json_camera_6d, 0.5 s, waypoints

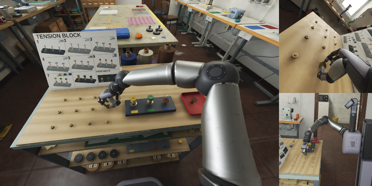R -161 68 552, -3 76 66, -97 -19 18, 10, tips 14 23 91, 15 53 92, 5 37 53, -8 36 47. Base. Head -7 47. Camera 471, 0 -68 -73
{"arm": {"position": [-0.161, 0.068, 0.552], "rotation": [-0.255, 0.628, -0.735, -0.967, -0.188, 0.175], "gripper": 0.010, "thumb": [0.014, 0.023, 0.091], "index": [0.015, 0.053, 0.092], "middle": [0.005, 0.037, 0.053], "ring": [-0.008, 0.036, 0.047]}, "base": [0.000, 0.000, 0.000], "head": [-0.119, 0.819]}

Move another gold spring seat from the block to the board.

{"arm": {"position": [-0.161, 0.070, 0.554], "rotation": [-0.256, 0.628, -0.735, -0.966, -0.188, 0.176], "gripper": 0.010, "thumb": [0.014, 0.022, 0.091], "index": [0.015, 0.054, 0.092], "middle": [0.005, 0.037, 0.053], "ring": [-0.008, 0.036, 0.047]}, "base": [0.000, 0.000, 0.000], "head": [-0.119, 0.819]}
